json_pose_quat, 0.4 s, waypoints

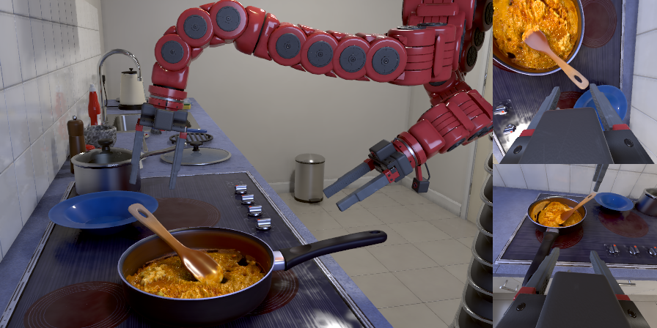R 196 480 1033, 63 57 -53, 67 -74 0, 62. L 488 655 1063, 9 21 -97, 71 67 21, 60. Camera -95 1245 1315, 52 -81 -26, -84 -54 0
{"right": {"position": [0.196, 0.480, 1.033], "rotation": [0.174, -0.815, -0.316, -0.452], "gripper": 0.062}, "left": {"position": [0.488, 0.655, 1.063], "rotation": [0.001, 0.391, 0.914, 0.113], "gripper": 0.060}}

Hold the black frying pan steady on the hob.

{"right": {"position": [0.119, 0.519, 1.029], "rotation": [0.176, -0.816, -0.318, -0.450]}, "left": {"position": [0.502, 0.660, 1.047], "rotation": [0.001, 0.222, 0.967, 0.126]}}
